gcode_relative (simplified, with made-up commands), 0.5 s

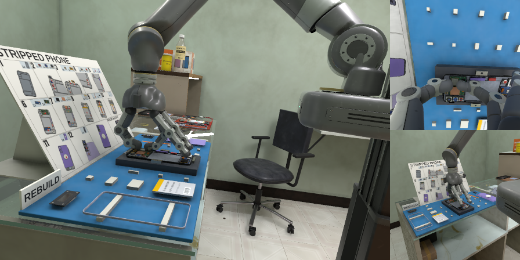R 544 193 36, -3 -1 -100, -96 -26 3, 6, tips 0 -16 157, 30 123 158, 0 13 159, -30 124 158. Base. Camera 192 749 240, 34 -92 -21, -93 -37 10

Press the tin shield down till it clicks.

G91 G1 X0.0 Y-0.4 Z-11.7 A0.0 B0.0 C0.0 S5.2
M100 (index) 0.0 -5.5 3.6
M100 (middle) 0.0 -1.1 -0.1
M100 (ring) 0.0 -3.8 2.5
